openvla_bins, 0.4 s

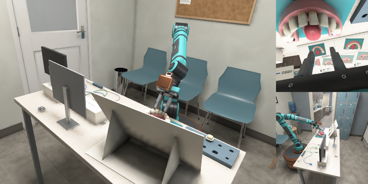R 113 77 940, -44 85 -30, 85 28 -45, 39. Base. Camera 569, 7 -91 -42

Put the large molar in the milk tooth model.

152 138 110 135 75 102 94 128 128 128
